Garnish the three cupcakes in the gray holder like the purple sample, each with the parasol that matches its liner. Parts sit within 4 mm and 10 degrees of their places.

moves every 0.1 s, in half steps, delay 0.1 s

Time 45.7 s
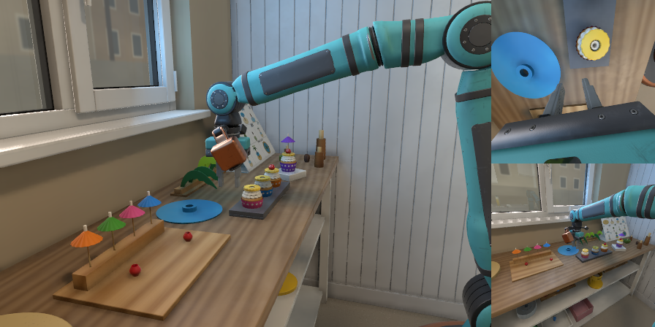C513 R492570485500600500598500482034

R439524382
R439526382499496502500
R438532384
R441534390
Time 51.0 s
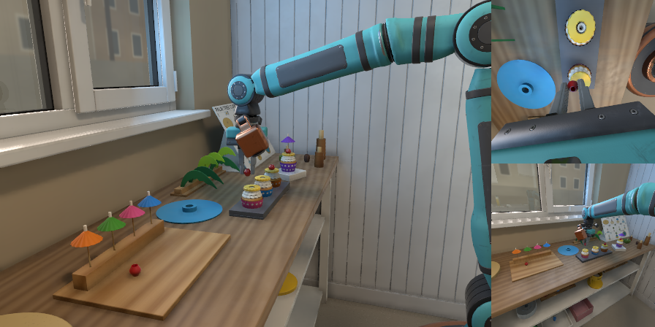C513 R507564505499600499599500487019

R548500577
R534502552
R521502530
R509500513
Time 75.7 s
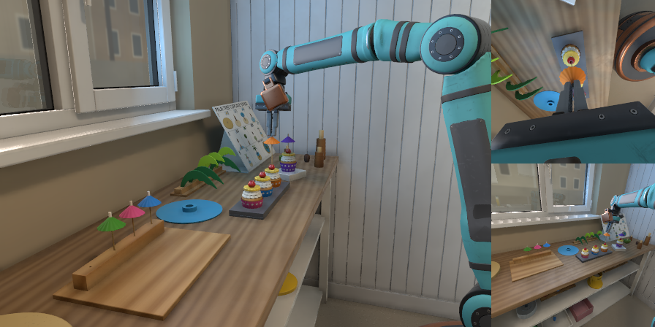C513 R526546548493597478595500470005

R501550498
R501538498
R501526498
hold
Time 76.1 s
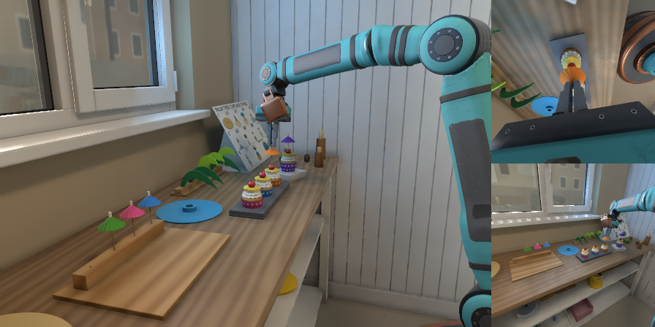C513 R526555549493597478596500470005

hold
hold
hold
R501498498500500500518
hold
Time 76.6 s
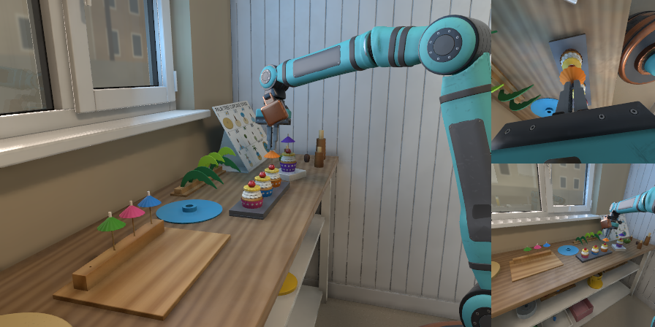C513 R526556549493597478595500470005

hold
hold
R496486491
R487468480
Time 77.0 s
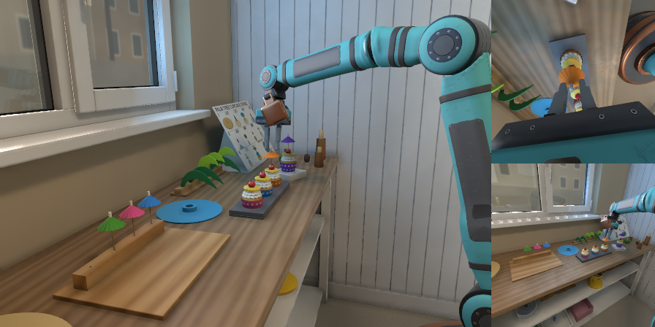C513 R526557549493597478595500470023

R468458457
R443462429
R424478406
R413490394499500502500
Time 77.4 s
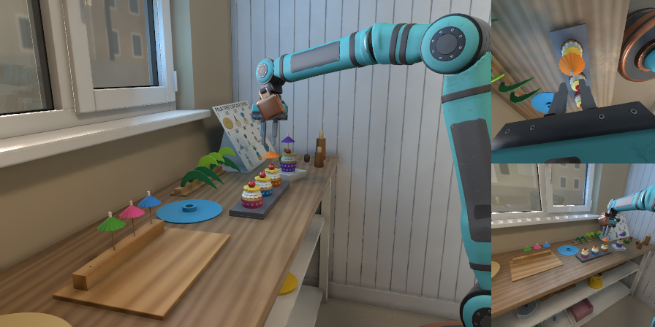C513 R521551543493597478595500470023

R412498391
R412500391
R412502391
R412504391497500501500
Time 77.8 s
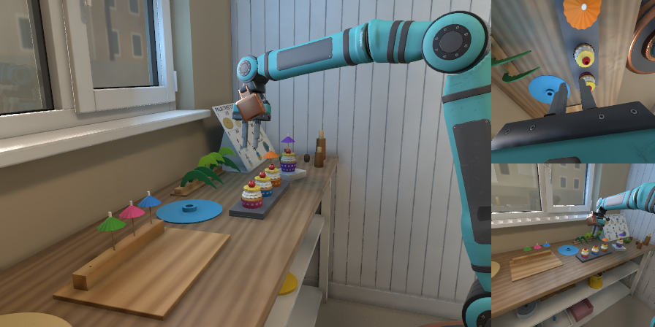C513 R506550524493597478595500470023

R412506391
R412508391
R412508391
R412508391498500503500
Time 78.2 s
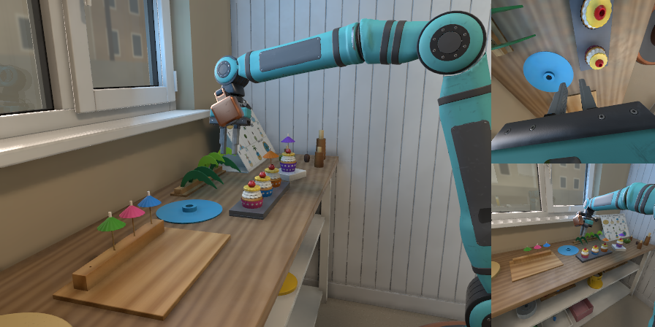C513 R490552506493597477595500470023

R412508391496500502500
R413510394
R413510394
R413510394
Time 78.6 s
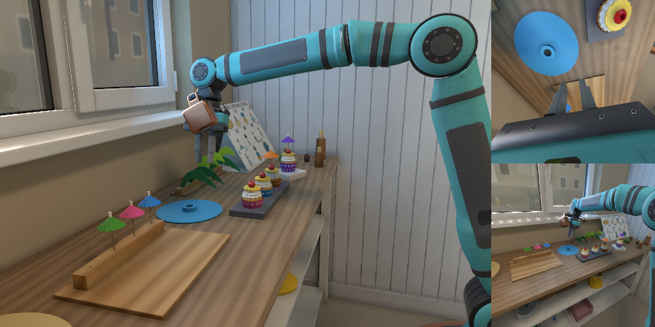C513 R475553487493597476595500470023

R414510392
R414512392
R419512400
R430512412
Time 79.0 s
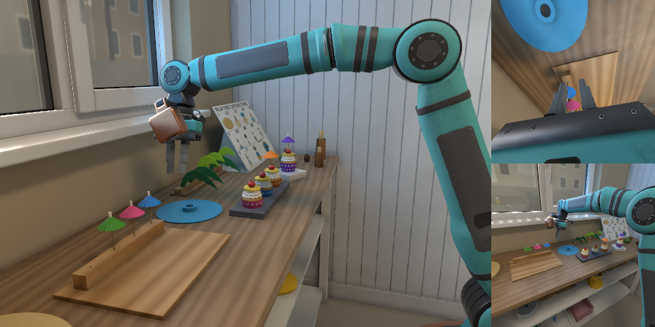C513 R457556466493597476595500470023

R447508434
R469504459496500502500
R484500481
hold
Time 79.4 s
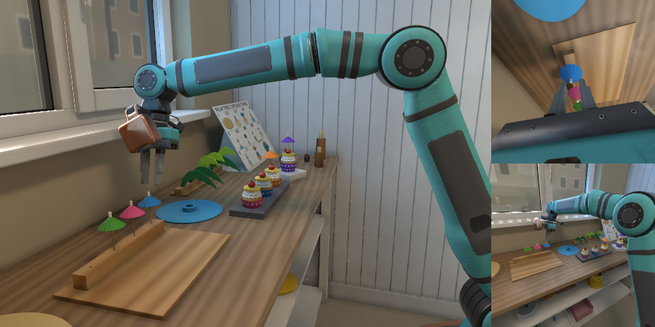C513 R448558455493597475595500470023

R501498498
hold
hold
hold
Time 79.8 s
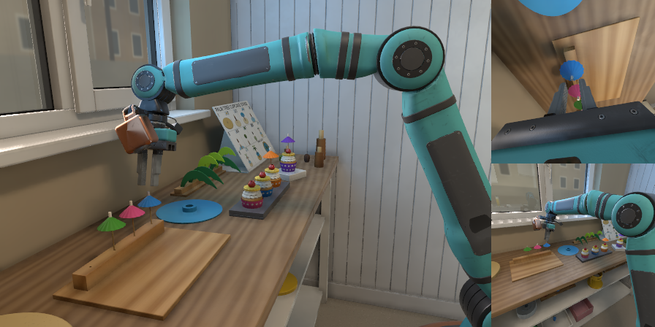C513 R448558454492596475595500470023

hold
R503496502
hold
hold
R503496502
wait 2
R504512500500500500497
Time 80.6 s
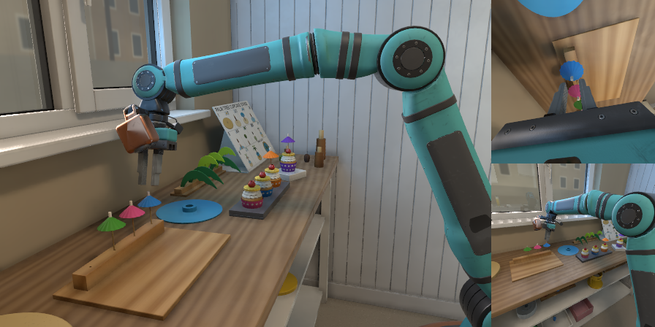C513 R448558455492596475595500470023

R504524500
R504530500
R503524499
hold
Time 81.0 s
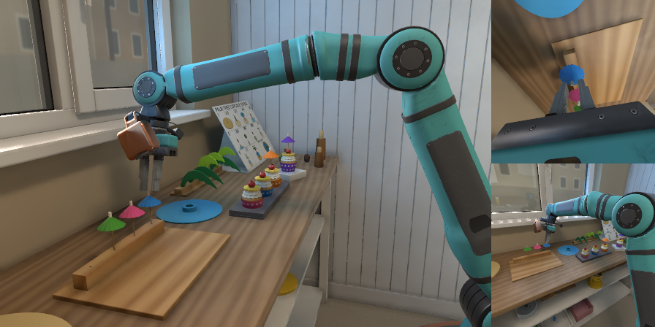C513 R448562455492596475595500470020

hold
R502498501502500501497
hold
R502496501500500500497
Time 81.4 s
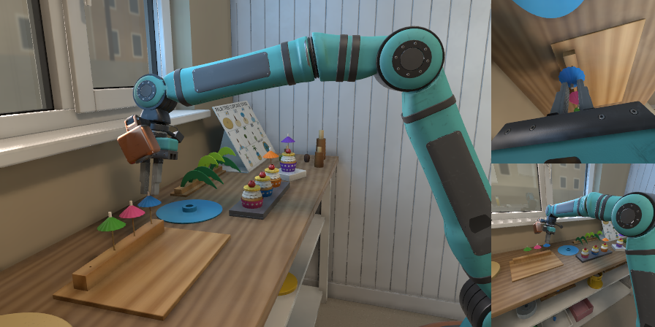C513 R448564455492597475595500470017

hold
R503496499500500500497
hold
R504496500500500500497
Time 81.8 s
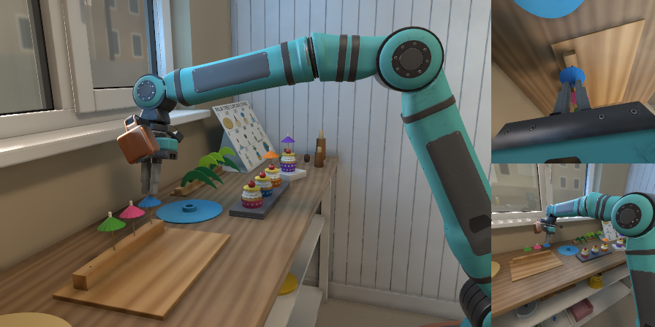C513 R448564455492597475595500470011

hold
R502498501500500500497
hold
hold
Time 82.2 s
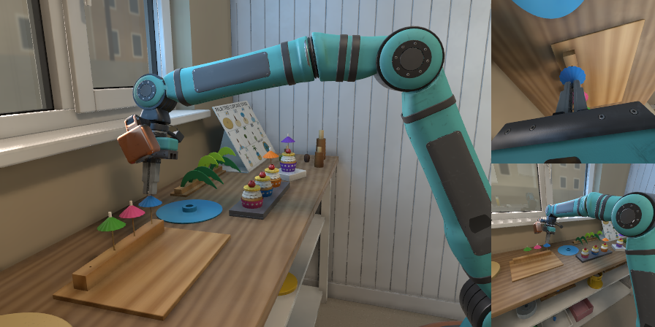C513 R448563455493597475595500470004

hold
hold
R502474501499500502508
R505450503
R516426512
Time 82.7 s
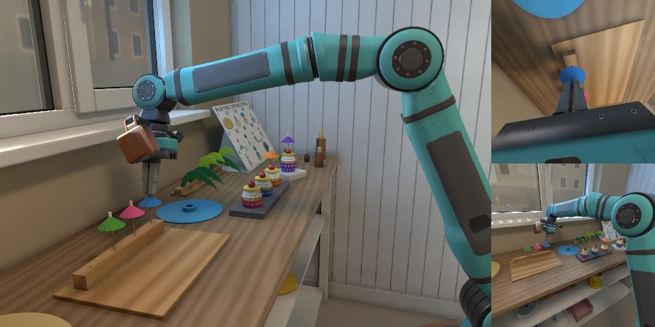C513 R448563455493597475595500470005

R531420526
R554430553
R577444574501500498500
R593456589503500499500
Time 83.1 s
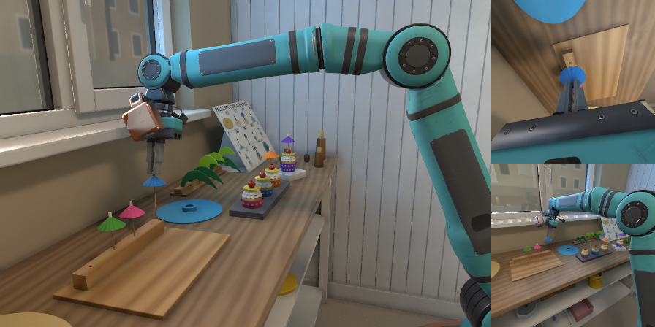C513 R453550460492596475595500470005

R597464594
R599470595
R599474595503500499500
R599476595
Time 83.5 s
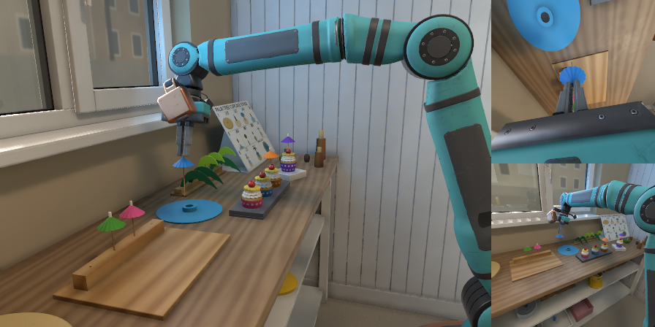C513 R468544474492597476595501470005

R599476595
R599478595503500499500
R599480595
R599484595504500498500
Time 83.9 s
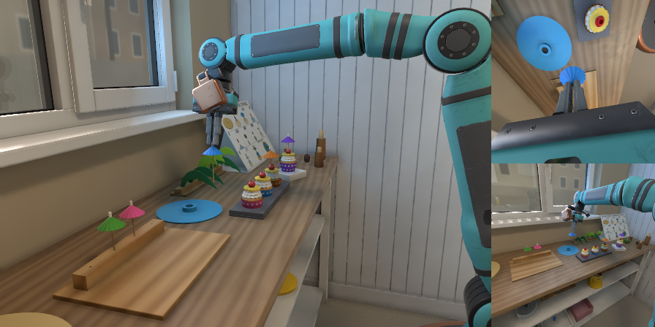C513 R485541491492597476595501470005

R598486596
R598490596
R597492594
R587498583
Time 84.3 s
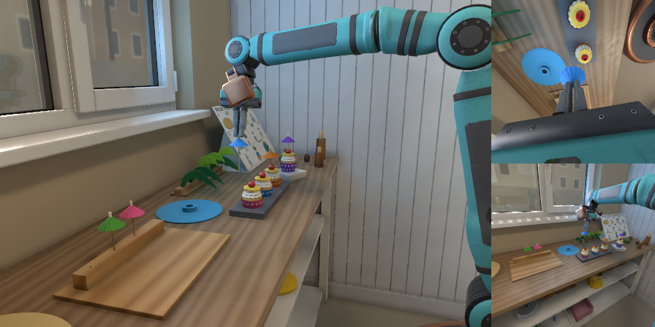C513 R502538508492597477595501470005

R573504569
R549504547
R530502528
hold
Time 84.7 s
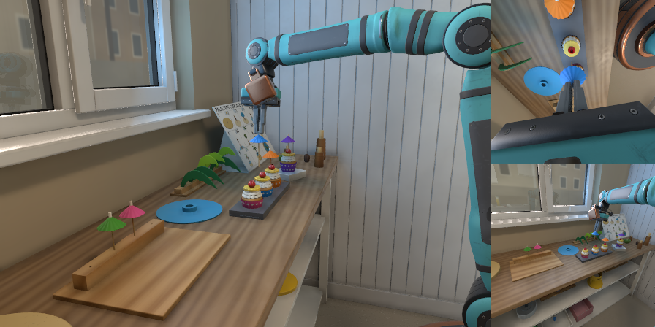C513 R515539521492597478595501470005

hold
R501498498
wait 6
R500498496
hold
